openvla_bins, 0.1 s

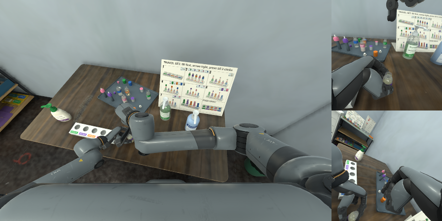R -189 37 599, -20 32 92, -61 -78 14, 0, tips 24 44 81, 23 47 124, 6 44 75, -13 40 67. L -198 150 720, 65 42 63, 0 83 -55, 22, tips 16 -27 123, 25 -64 125, 6 -66 124, -14 -43 57. Base. Head 0 57. Camera 727, 0 -55 -84

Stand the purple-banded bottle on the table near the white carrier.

128 128 128 128 128 128 0 128 128 128 128 128 128 128 128 128 128 128 128 128 128 128 128 128 128 19 128 130 129 128 127 129 128 127 129 128 128 129 128 128 128 128 128
